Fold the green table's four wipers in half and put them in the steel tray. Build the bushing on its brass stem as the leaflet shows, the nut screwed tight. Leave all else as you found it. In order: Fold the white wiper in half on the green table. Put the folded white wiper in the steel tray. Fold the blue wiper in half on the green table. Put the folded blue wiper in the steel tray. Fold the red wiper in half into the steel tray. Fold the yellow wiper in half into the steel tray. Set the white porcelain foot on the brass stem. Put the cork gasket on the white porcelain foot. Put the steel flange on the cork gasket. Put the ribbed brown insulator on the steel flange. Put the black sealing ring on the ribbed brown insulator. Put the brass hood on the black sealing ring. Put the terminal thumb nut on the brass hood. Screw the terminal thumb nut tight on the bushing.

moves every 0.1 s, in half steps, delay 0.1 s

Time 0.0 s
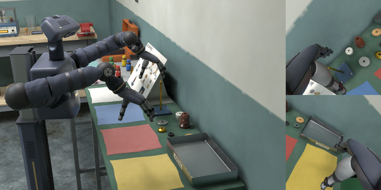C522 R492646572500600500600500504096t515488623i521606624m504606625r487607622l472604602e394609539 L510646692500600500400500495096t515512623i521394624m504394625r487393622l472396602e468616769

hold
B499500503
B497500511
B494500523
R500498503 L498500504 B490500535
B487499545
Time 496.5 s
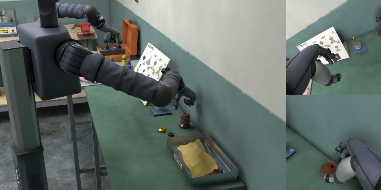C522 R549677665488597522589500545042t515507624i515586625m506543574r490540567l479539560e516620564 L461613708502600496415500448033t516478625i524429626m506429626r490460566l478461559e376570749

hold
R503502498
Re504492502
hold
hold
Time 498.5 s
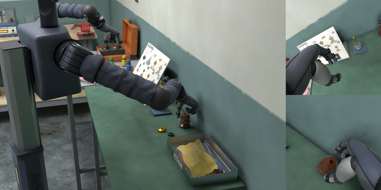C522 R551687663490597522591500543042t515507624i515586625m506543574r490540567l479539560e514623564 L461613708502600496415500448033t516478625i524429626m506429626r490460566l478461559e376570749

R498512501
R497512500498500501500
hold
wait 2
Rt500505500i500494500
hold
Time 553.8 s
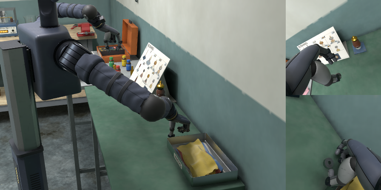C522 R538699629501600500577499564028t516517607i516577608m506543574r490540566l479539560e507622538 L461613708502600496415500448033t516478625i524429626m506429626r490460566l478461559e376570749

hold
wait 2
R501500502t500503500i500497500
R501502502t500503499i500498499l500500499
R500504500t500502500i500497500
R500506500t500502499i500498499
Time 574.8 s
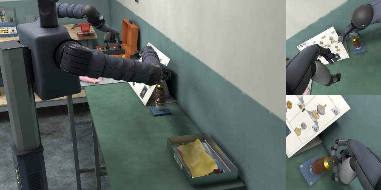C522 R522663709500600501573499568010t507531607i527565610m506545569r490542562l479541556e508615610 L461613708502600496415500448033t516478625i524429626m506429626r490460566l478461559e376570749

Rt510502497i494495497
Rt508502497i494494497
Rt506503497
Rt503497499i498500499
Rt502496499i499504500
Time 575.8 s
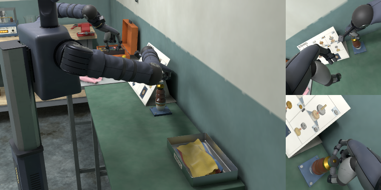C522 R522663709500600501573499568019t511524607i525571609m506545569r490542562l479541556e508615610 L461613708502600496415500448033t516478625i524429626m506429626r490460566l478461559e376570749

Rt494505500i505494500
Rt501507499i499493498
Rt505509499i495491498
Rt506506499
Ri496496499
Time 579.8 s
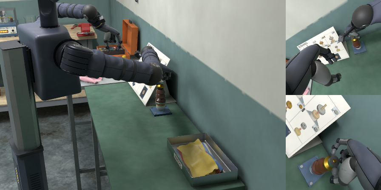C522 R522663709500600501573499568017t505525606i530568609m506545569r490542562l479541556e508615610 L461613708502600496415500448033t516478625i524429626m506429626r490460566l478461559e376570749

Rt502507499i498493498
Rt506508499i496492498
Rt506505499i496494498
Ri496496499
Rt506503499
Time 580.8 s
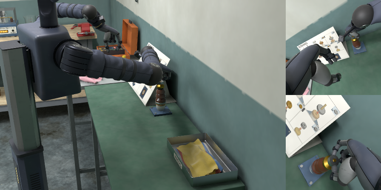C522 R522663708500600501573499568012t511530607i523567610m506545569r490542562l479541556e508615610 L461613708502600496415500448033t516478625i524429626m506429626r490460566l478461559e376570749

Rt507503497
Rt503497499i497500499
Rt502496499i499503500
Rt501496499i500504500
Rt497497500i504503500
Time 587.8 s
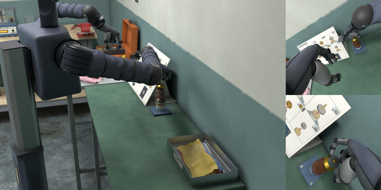C522 R522663709500600501573499568010t502529606i531563609m506545569r490542562l479541556e508616610 L461613708502600496415500448033t516478625i524429626m506429626r490460566l478461559e376570749

Rt505505500i496495499
Rt506504499i496496498
Rt507503499i495497498
Rt508502498i494497497
Rt509502497i493497497
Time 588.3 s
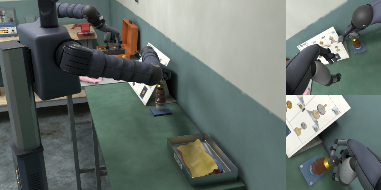C522 R522663709500600501573499568008t505531607i529563610m506545569r490542562l479541556e508616610 L461613708502600496415500448033t516478625i524429626m506429626r490460566l478461559e376570749

Rt509502497i493496497
Rt509502497i494494497
Rt507502497i495493497
Rt506503497
Rt502497499i498501499
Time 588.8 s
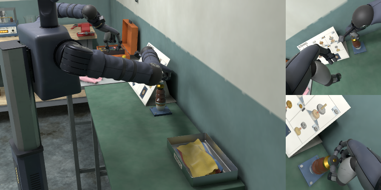C522 R522663708500600501573499568014t515528607i519568609m506545569r490542562l479541556e508616610 L461613708502600496415500448033t516478625i524429626m506429626r490460566l478461559e376570749

Rt501496500i499504500
Rt499496500i501504500
Rt495498500i506502500
Rt489500500i511499500
Rt486503500i513496500
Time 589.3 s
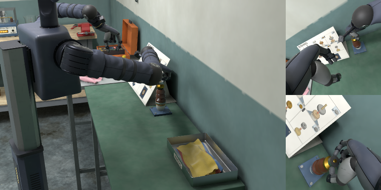C522 R522663709500600501573499568020t514523607i521571609m506545569r490542562l479541556e508616610 L461613708502600496415500448033t516478625i524429626m506429626r490460566l478461559e376570749

Rt489504500i509495500
Rt495506499i503494499
Rt502508499i498492499
Rt505509499i495491498
Rt506506499
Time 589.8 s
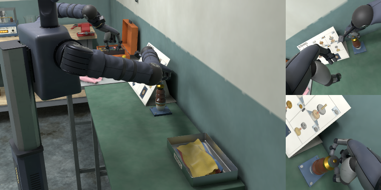C522 R522663709500600501573499568008t503531606i531562608m506545569r490542562l479541556e508616610 L461613708502600496415500448033t516478625i524429626m506429626r490460566l478461559e376570749

Rt505504499
Ri497496498
Rt505503499
Rt505503499i496496498
Rt505503498
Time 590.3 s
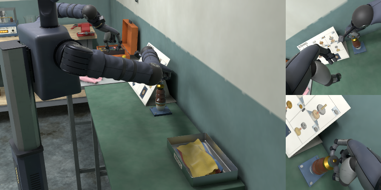C522 R522663709500600501573499568008t504532607i530563609m506545569r490542562l479541556e508616610 L461613708502600496415500448033t516478625i524429626m506429626r490460566l478461559e376570749

Rt505503498
Rt506502498i497495497
Ri497495497
Rt501497499i500500499
Rt498495499i501503499
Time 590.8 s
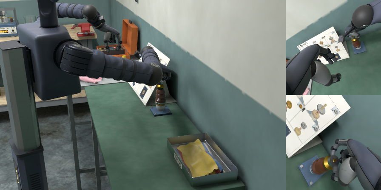C522 R522663708500600501573499568010t507531607i528565609m506545569r490542562l479541556e508616610 L461613708502600496415500448033t516478625i524429626m506429626r490460566l478461559e376570749

Ri502504500
R500498500t497497500i502503500
Rt497499500i503500500
Rt496501500i503498500
hold
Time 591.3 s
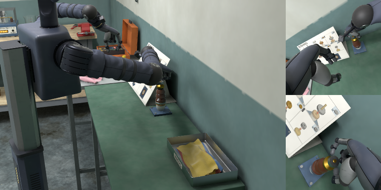C522 R522663709500600501573499568016t503526606i531568609m506545569r490542562l479541556e508616610 L461613708502600496415500448033t516478625i524429626m506429626r490460566l478461559e376570749

R500500500t499503500i500497500
Rt503506500i498495499
Rt506508499i496492498
Rt506507499i495493498
hold
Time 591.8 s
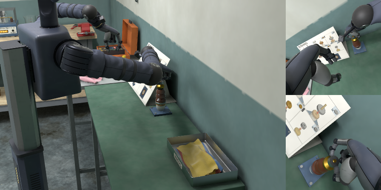C522 R522663709500600501573499568008t504531606i531562608m506545569r490542562l479541556e508616610 L461613708502600496415500448033t516478625i524429626m506429626r490460566l478461559e376570749

hold
Rt504504499
Rt505504499
Ri497495498
hold
hold
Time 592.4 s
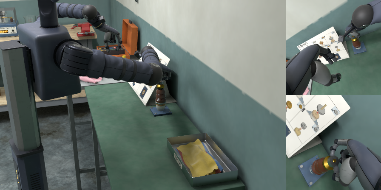C522 R522663709500600501573499568008t505532607i529563609m506545569r490542562l479541556e508615610 L461613708502600496415500448033t516478625i524429626m506429626r490460566l478461559e376570749

Rt505503498
Rt501498500i499500500
Rt499496500i501502500
Rt498495500i503504500
R500500500
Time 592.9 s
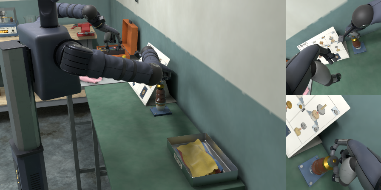C522 R522663709500600501573499568011t504529607i530565609m506545569r490542562l479541556e508616610 L461613708502600496415500448033t516478625i524429626m506429626r490460566l478461559e376570749

Rt497498500
Rt498500500i502500500
R500498500t498501500
Rt499502499i500498499
Rt502504499i498496499
Rt505507499i496493498
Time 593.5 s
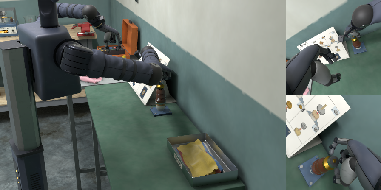C522 R522663709500600501573499568013t501527606i533566609m506545569r490542562l479541556e508615610 L461613708502600496415500448033t516478625i524429626m506429626r490460566l478461559e376570749

Rt506508499i495492498
Rt505505500
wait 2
Rt504504498
hold
Ri496496498
hold
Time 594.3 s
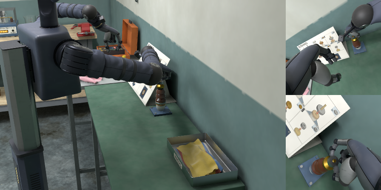C522 R522663709500600501573499568008t505531607i530562609m506545569r490542562l479541556e508615610 L461613708502600496415500448033t516478625i524429626m506429626r490460566l478461559e376570749

Rt504503498
hold
Rt502503498i498495498
Rt500499499i501499499
Rt497495500i503503500
Rt498495500i502504500
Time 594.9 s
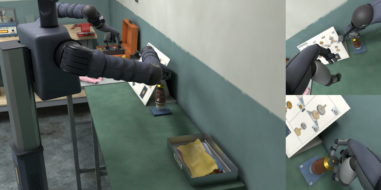C522 R522663709500600501573499568008t504531607i529564609m506545569r490542562l479541556e508615610 L461613708502600496415500448033t516478625i524429626m506429626r490460566l478461559e376570749

Rt503495500i498506500
Rt509496500i491506500
Rt514496500i488504500
Rt499500500i501500500
Rt500499500i500500499m500499502r500500501
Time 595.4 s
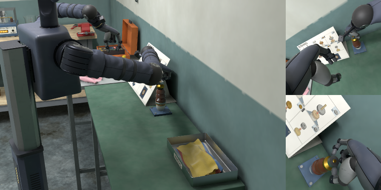C522 R522663709500600501573499568020t511524607i523571609m506545569r490542562l479541556e508615610 L461613708502600496415500448033t516478625i524429626m506429626r490460566l478461559e376570749

Rt503498500i495501499m500499504r500498503l500500502
Ri491502499m500499504r500498504
Rt506505500i494495499m500499503l500498503
Rt503505500
hold
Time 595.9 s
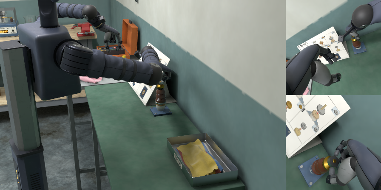C522 R522663709500600501573499568021t516522607i517571608m506544574r490540565l479541558e508615610 L461613708502600496415500448033t516478625i524429626m506429626r490460566l478461559e376570749

Rt500499499i500499499
Rt500501499i500497499m500500499r500501499l500500499
Rt500503498i501496498m500500497r500500497l501500497
Rt500503499i500497499
Rm500500497r500500497
Rm500500497r500500497l500500498
Rm500500497
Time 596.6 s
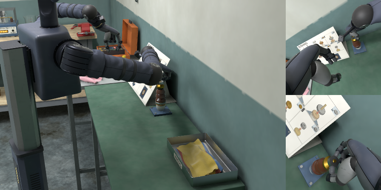C522 R522663709500600501573499568016t517525606i517568608m506544571r490540563l479539557e508615610 L461613708502600496415500448033t516478625i524429626m506429626r490460566l478461559e376570749

Rm500500497r500501498l500501498
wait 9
Rt500504499i500496499m500500501r500500501l500500501
Rt500499500i500503500m500500502r500500502l500500502
Rt500497500i501505500m500500503r500500503
Rt495497500i505504500m500500503r500500503l500500502
Rt489500500i510500500m500500503l501500502
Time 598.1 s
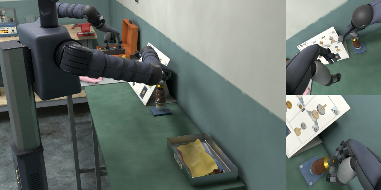C522 R522663709500600501573499568018t517524606i517570608m506544569r490541562l478540556e508615610 L461613708502600496415500448033t516478625i524429626m506429626r490460566l478461559e376570749

Rt485503500i514496500r500500502
Rt487505500i511495500m500500502l500500502
Rt494506500i505494500r500500502
Rt501507499i499492499
Rt506509499i496491498m500501501
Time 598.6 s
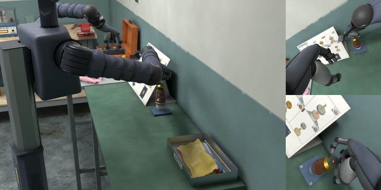C522 R522663709500600501573499568014t500527607i533567608m506543573r490541565l479540559e508615610 L461613708502600496415500448033t516478625i524429626m506429626r490460566l478461559e376570749

Rt506506499i495493498
Rt505504499i496496498r500500501
Rt506503499i496497498m500500501l501499501
Rt507502499i495497498
Rt508502498i494498498
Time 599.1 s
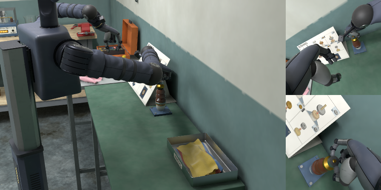C522 R522663709500600501573499568008t504531607i529563608m506544574r490540567l479540559e508615610 L461613708502600496415500448033t516478625i524429626m506429626r490460566l478461559e376570749

Rt509501498i493497498
Rt510501498i493496498
Rt509502497i494495497
Rt508502497i496494497
Rt504497499i497500499
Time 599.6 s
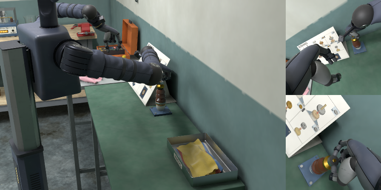C522 R522663708500600501573499568013t513528607i520568608m506544574r490540567l479539560e508615610 L461613708502600496415500448033t516478625i524429626m506429626r490460566l478461559e376570749

Rt502496499i498503499
Rt501495500i499505500
Rt498497500i503504500
Rt492499500i508501500
Rt486502500i513496500
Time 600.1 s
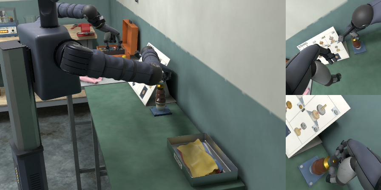C522 R522663709500600501573499568021t516523607i517572608m506544574r490540567l479539560e508615610 L461613708502600496415500448033t516478625i524429626m506429626r490460566l478461559e376570749

Rt486504500i513494500
Rt491505500i507494500
Rt499507499i501493499
Rt504509499i497492499
Rt506509498i496492498
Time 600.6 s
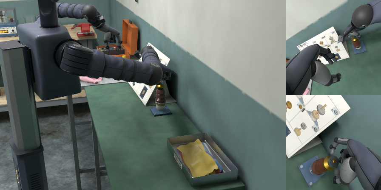C522 R522663709500600501573499568012t501528607i532566607m506544574r490540567l479539560e508615610 L461613708502600496415500448033t516478625i524429626m506429626r490460566l478461559e376570749

Rt505505500i496495499
Rt505503499i496497498
Rt506502499i495497498
Rt508502498i495498498
Rt509501498i494498498m500500501
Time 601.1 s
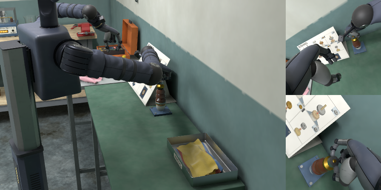C522 R522663709500600501573499568008t504531607i529563608m506544574r490540567l479539560e508615610 L461613708502600496415500448033t516478625i524429626m506429626r490460566l478461559e376570749

Rt510501498i493497498
R501502502t509501497i493496497
Rt508502497i494495497
hold
Rt503496499i498501500
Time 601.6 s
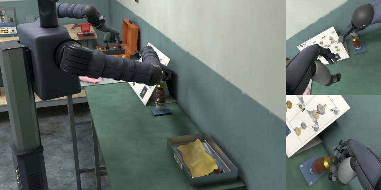C522 R522663708500600501573499568013t514528607i519568608m506544575r490540567l479539560e508616610 L461613708502600496415500448033t516478625i524429626m506429626r490460566l478461559e376570749

Rt501495499i499504500
Rt499495500i501504500
Rt494498500i506503500
Rt488501500i511499500
Rt485504500i514495500
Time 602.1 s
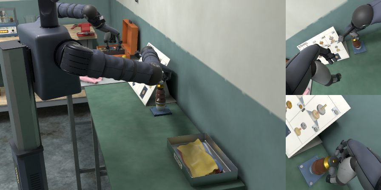C522 R522663709500600501573499568021t515523606i519572608m506544575r490540567l479539560e508616610 L461613708502600495415500448033t516478625i524429626m506429626r490460566l478461559e376570749

Rt489505500i510494500
Rt496506500i504493500
Rt502507499i498492498
Rt505508499i495492498
Rt506505499
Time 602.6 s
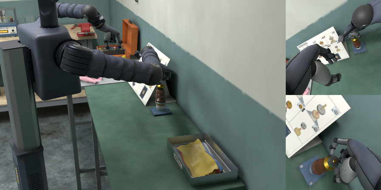C522 R522663709500600501573499568010t502530606i532564608m506544575r490540567l479539560e508615610 L461613708502600496415500448033t516478625i524429626m506429626r490460566l478461559e376570749

hold
Rt506502499i496497498
Rt507502499i495498498
Rt508501499i493498498
Rt509501498i493497498
